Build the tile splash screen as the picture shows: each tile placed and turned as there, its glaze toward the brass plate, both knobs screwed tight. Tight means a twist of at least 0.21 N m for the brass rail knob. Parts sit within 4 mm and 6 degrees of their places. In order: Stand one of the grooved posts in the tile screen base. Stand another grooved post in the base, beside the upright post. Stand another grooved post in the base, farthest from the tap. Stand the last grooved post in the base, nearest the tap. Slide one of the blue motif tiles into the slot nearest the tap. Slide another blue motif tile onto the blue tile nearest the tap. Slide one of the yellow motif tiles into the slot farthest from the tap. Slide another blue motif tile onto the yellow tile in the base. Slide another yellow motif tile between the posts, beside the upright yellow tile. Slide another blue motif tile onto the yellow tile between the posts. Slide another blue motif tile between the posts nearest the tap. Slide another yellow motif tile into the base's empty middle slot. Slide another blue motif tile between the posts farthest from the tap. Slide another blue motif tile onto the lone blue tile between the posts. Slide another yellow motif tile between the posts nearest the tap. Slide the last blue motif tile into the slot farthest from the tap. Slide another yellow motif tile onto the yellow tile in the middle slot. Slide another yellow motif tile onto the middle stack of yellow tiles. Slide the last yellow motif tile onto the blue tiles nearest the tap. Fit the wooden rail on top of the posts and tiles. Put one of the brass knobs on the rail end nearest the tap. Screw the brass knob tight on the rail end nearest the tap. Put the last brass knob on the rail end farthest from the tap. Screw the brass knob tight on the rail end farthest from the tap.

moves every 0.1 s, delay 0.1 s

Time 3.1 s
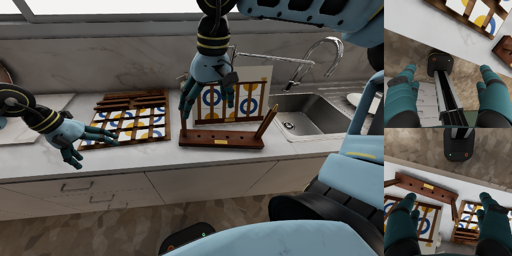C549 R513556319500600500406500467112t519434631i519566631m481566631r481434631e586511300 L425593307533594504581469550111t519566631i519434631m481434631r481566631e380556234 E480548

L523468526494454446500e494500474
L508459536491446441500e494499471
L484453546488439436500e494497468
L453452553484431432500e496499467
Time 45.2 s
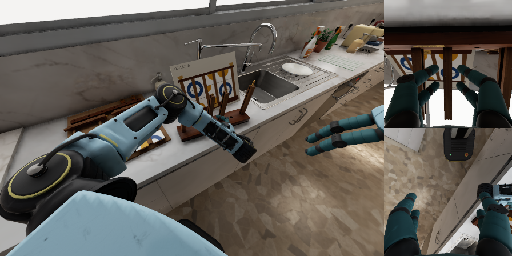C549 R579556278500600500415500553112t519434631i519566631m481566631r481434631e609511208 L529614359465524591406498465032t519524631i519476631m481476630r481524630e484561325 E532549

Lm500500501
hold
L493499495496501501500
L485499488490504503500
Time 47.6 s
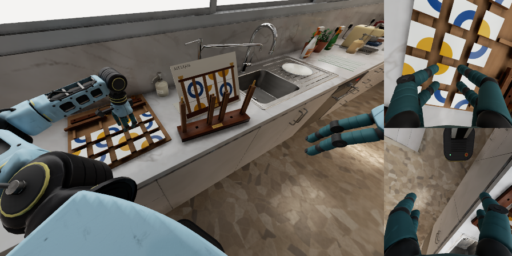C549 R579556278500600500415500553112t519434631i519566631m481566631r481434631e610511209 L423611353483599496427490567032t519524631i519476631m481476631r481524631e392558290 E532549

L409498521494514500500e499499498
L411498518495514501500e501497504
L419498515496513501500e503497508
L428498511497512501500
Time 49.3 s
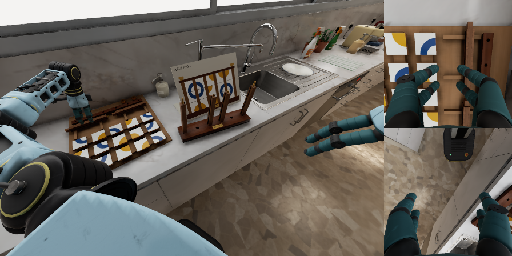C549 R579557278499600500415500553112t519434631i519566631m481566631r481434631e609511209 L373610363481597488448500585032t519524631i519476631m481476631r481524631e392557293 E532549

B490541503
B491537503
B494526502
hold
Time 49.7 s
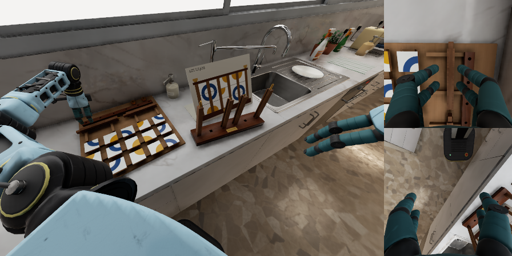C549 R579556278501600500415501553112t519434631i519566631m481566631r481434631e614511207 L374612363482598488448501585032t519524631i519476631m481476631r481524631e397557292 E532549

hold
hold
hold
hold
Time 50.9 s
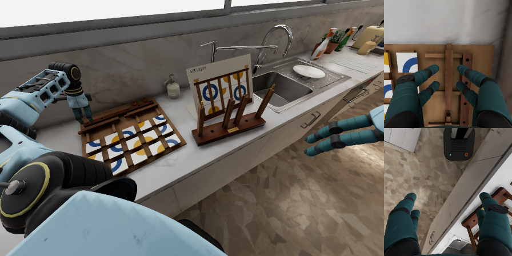C549 R579556278500600500415500553112t519434631i519566631m481566631r481434631e610511209 L374611363481598488448500585032t519524631i519476631m481476631r481524631e392557293 E532549

L498511499
L498513498
L498512498
L498508499
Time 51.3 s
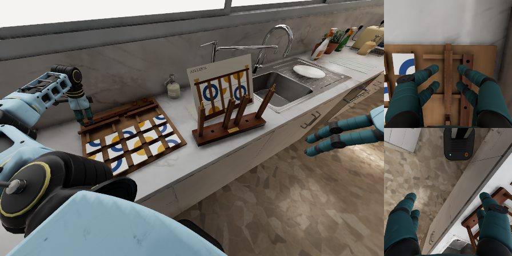C549 R579556278500600500415500553112t519434631i519566631m481566631r481434631e610511208 L373614363481597488448500585032t519524631i519476631m481476631r481524631e393557293 E532549

hold
hold
hold
L501499498
hold
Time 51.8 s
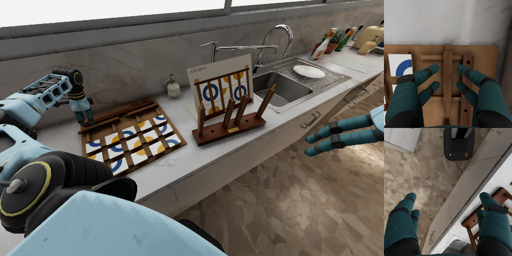C549 R579556278500600500415500553112t519434631i519566631m481566631r481434631e610511208 L373616363481598488448500585032t519524631i519476631m481476631r481524631e393557294 E532549

L500504498
L500511498
L500519498
L500524498
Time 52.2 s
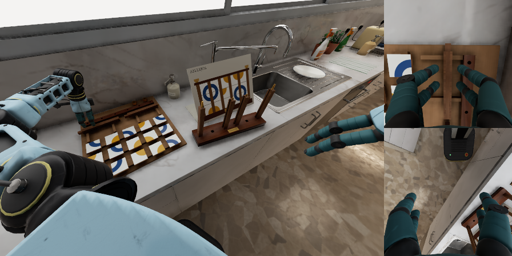C549 R579556278500600500415500553112t519434631i519566631m481566631r481434631e610511208 L373618363481598488448500585032t519524631i519476631m481476631r481524631e393557294 E532549

L500524498
L500520498
L500514498501499500500
hold
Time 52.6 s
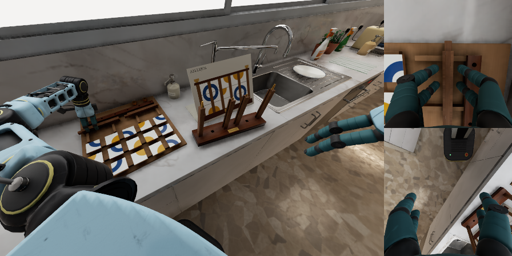C549 R579556278500600500415500553112t519434631i519566631m481566631r481434631e610511208 L373625363481597488448501585032t519524631i519476631m481476631r481524631e394557295 E532549

hold
L501500499
hold
hold
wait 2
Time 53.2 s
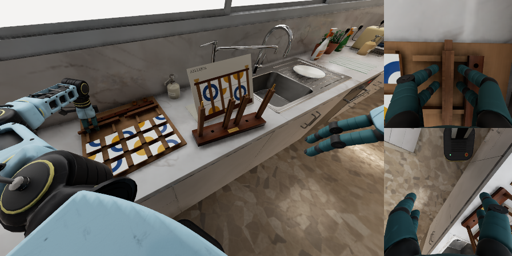C549 R579556278500600500415500553112t519434631i519566631m481566631r481434631e610511208 L373627363481598488447500585032t519524631i519476631m481476631r481524631e394557295 E532549

L502499498
hold
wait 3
Lt500488500i500511500m500513500r500487500
hold
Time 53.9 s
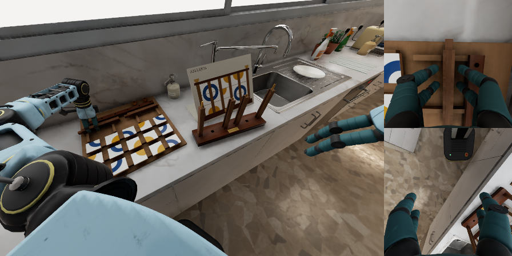C549 R579556278500600500415500553112t519434631i519566631m481566631r481434631e610511208 L373627363481598488447500585032t519524631i519476631m481476631r481524631e394557295 E532549

Lt500488500i500512500m500512499r500488499
Lt500497498i500505498m500506497r500494497
Lt500487493i500521490m500521489r500479489
Lt500478487i500534479m500534479r500467479
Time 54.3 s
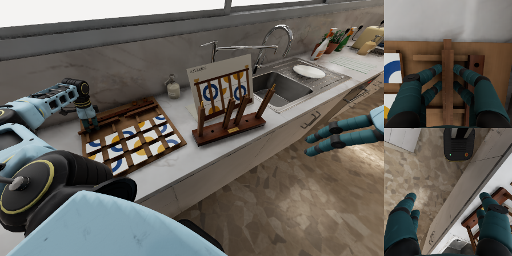C549 R579556278500600500415500553112t519434631i519566631m481566631r481434631e610511208 L373627363481598488447500585016t519516632i519483632m481484632r481515632e393557295 E532549

Lt500474485i500539474m500538474r500462474
hold
Li500539473
Lr500465476
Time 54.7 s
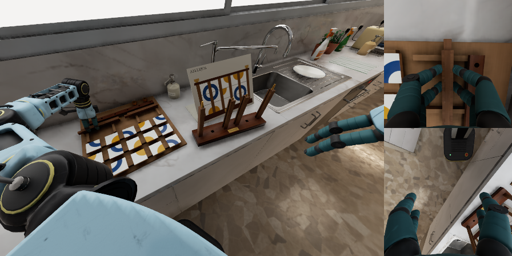C549 R579556278500600500415500553112t519434631i519566631m481566631r481434631e610511208 L373627363481598488447500585013t519514630i519484631m481486630r481512630e394557295 E532549

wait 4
L501496498
L500490498
L500483498
L500475499
L501471499
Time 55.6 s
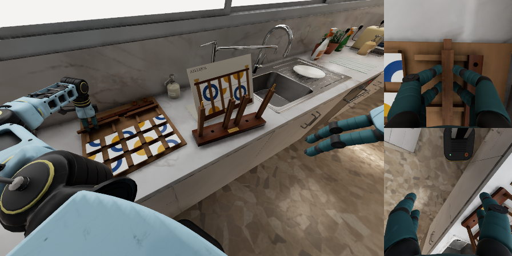C549 R579556278500600500415500553112t519434631i519566631m481566631r481434631e610511208 L373625363481598489447500585013t519514630i519484631m481486630r481512630e393557294 E532549

L501469499
L501475498
L500484498
L500492498
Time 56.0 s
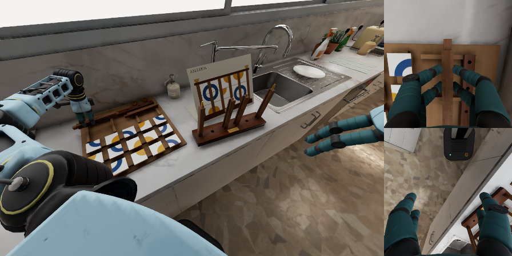C549 R579556278500600500415500553112t519434631i519566631m481566631r481434631e610511208 L373616363481598489447500585013t519514630i519484631m481486630r481512630e393557293 E532549

hold
hold
hold
B500496500
B502486500
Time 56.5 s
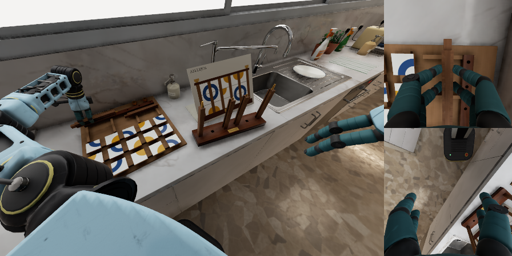C549 R579556278500600500415500553112t519434631i519566631m481566631r481434631e610511208 L373614363481598488447500585013t519514630i519484631m481486630r481512630e393556293 E532549

B504470500
B506456500
B507446499
Lt500476487i500539472m500537474r500465477 B508441499
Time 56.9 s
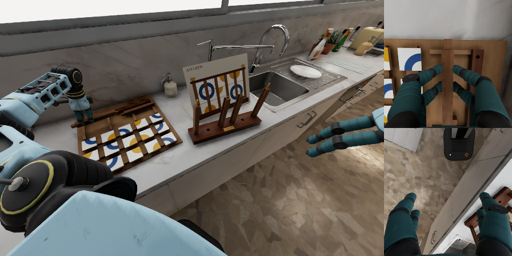C549 R580556277501600500415501553112t519434631i519566631m481566631r481434631e613512206 L375615362482598488447500585013t519514630i519484631m481486630r481512630e395556291 E532549

B508442500
B507448500
B505459500
B503473500
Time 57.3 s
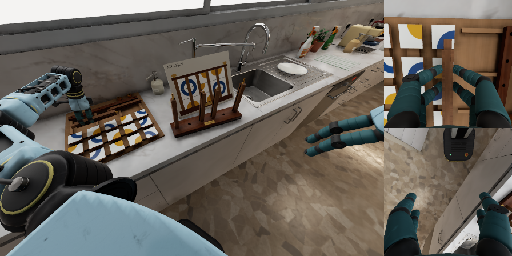C549 R579557278500600500415500553112t519434631i519566631m481566631r481434631e608511209 L372614363481597489447500585013t519514630i519484630m481487630r481512630e391556294 E532549

hold
hold
hold
hold
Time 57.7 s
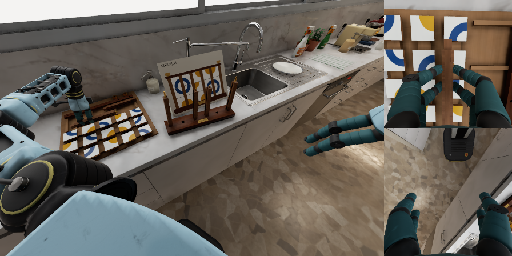C549 R578556278500600500415500553112t519434631i519566631m481566631r481434631e609511209 L372614363481598489447500585013t519514630i519485630m481487630r481512630e391556294 E531549

hold
hold
hold
hold
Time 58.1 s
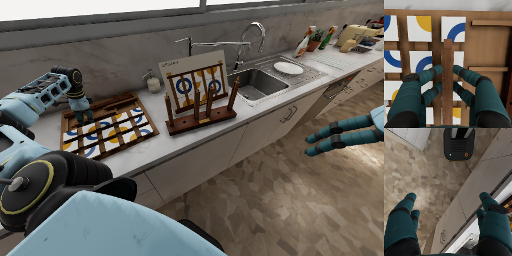C549 R579556278500600500415500553112t519434631i519566631m481566631r481434631e610511208 L373614363481598488447500585013t519514630i519485630m481487630r481512630e393556293 E532549

hold
L511495499503497499500
L526487498506494498500
L543477495509491496500
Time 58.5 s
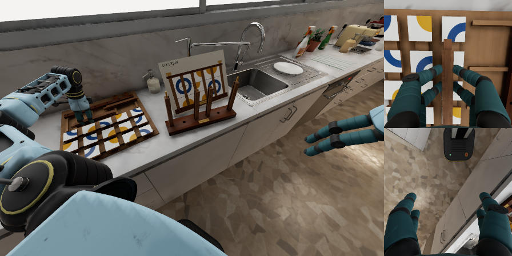C549 R579556278500600500415500553112t519434631i519566631m481566631r481434631e610511208 L374614363482598489447500585013t519514630i519485630m481487630r481512630e393556292 E532549

R502500497 L554468493511488495500i500539471r500466478
L564460491513485495500
L572455490514483494500e496508486
L578452489514483494500e498507492
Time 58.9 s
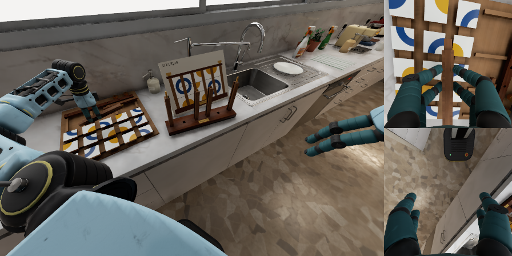C549 R579556278500600500415500553112t519434631i519566631m481566631r481434631e610511208 L388606362486599498437492577013t519514630i519485630m481487630r481512630e390558287 E532549

L581452488514483494500e500505499
L583453486515483494500e503501508
L585454486515483495500e505496516
L586456486516483495500e508492524
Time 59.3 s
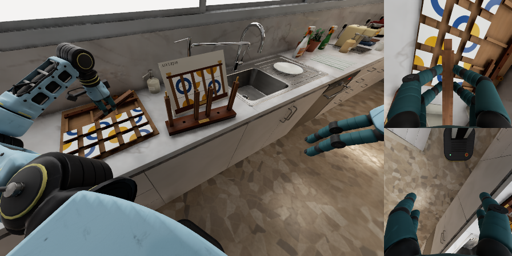C549 R579556278500600500415500553112t519434631i519566631m481566631r481434631e610511209 L410593359490599510425485565013t519514630i519485630m481487630r481513630e390559285 E532549

L587459486517483495500
L589464487519482495500
L591468488521482495500
L593476489524482495500
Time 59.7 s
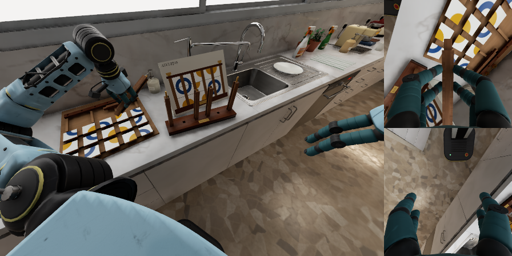C549 R579556278500600500415500553112t519434631i519566631m481566631r481434631e610511209 L440578356490595529413477543013t519514630i519485630m481487630r481513630e393556294 E532549

L595485491527482495500
L594499496532481495500e557468562
L590515502537481494500e571472561
L577534510541481493500
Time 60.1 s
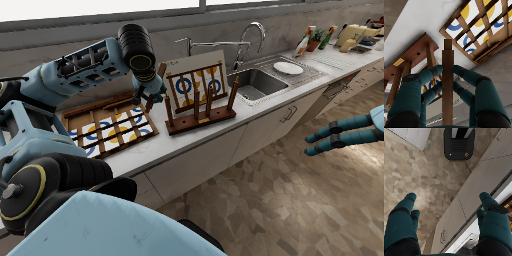C549 R579556278500600500415500553112t519434631i519566631m481566631r481434631e610511209 L469572354484584552405472517013t519514630i519485630m481487630r481513630e405546311 E532549

L563550516543482492500
L544563522544484491500
L529571526542487491500
Re500500502 L514569526537490492500e552538517
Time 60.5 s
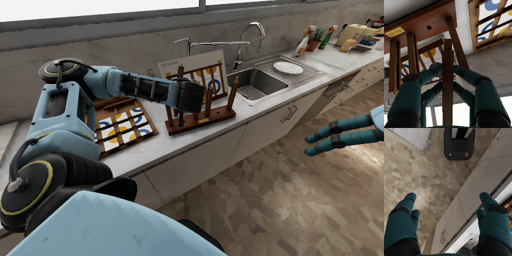C549 R579556278500600500415500553112t519434631i519566631m481566631r481434631e609511208 L489585360473556579404478484013t519514630i519485630m481487630r481513630e429544327 E532549

L504562524531492493500e541535510
L498548520523494494500e528528505
L496535516516496496500e519522502
L497521510509498497500e510516500
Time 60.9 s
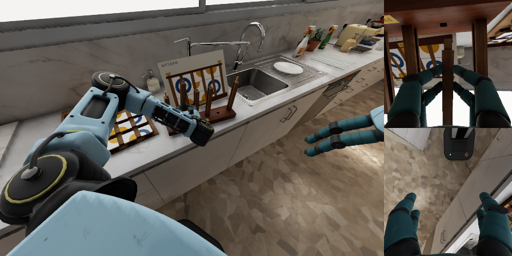C549 R579556278500600500415500553112t519434631i519566631m481566631r481434631e609511208 L492604368467527590406494467013t519514630i519485630m481487630r481513630e443555332 E532549

L498510505
hold
hold
hold
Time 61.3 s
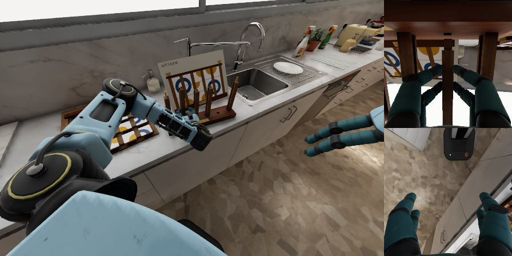C549 R579556278500600500415500553112t519434631i519566631m481566631r481434631e609511208 L492610371466521592406499465013t519514630i519485630m481487630r481513630e446560332 E532549

hold
Li500539470m500536475
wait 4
L498499500
hold
hold
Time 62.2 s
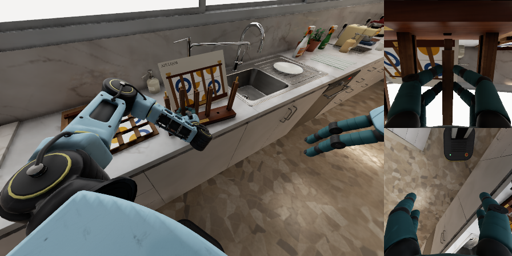C549 R579556278500600500415500553112t519434631i519566631m481566631r481434631e609511208 L492610371466521592406499465013t519514630i519485630m481487630r481513630e446559332 E532549

L499500499
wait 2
L500500498
L501501498501499500500
L502502498
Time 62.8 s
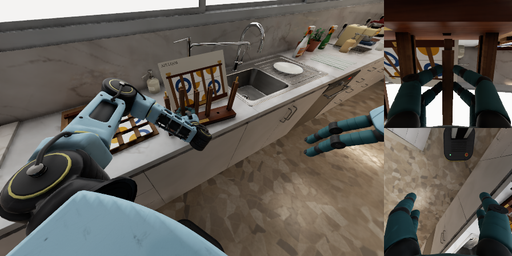C549 R579556278500600500415500553112t519434631i519566631m481566631r481434631e609511208 L491610372466521592406499465013t519514630i519485630m481487630r481513630e445560332 E532549

L501504498
L501505498
L500505498
L500505499
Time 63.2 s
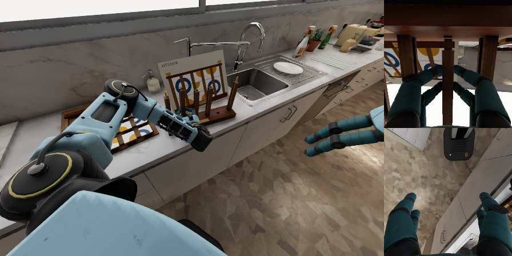C549 R579556278500600500415500553112t519434631i519566631m481566631r481434631e609511208 L492611371465520591407499464013t519514630i519485630m481487630r481513630e447561332 E532549

L499506499
L499506499
L499507499
L499507499
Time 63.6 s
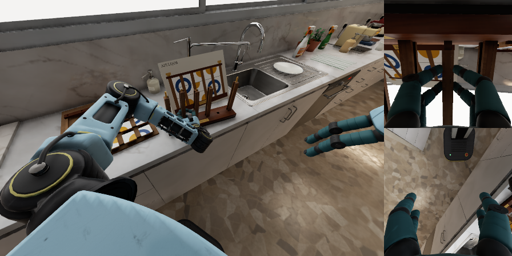C549 R579556278500600500415500553112t519434631i519566631m481566631r481434631e609511208 L492613371465520591407499464013t519514630i519485630m481487630r481513630e447562332 E532549

L499507499
L499507499
L500506499
L500506499
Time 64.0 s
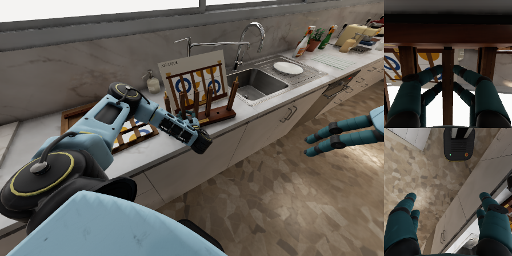C549 R579556278500600500415500553112t519434631i519566631m481566631r481434631e609511208 L492615371465520591407499464013t519514630i519485630m481487630r481513630e448563331 E532549

L500505499m500536476r500466479
hold
hold
L499502499499500500500
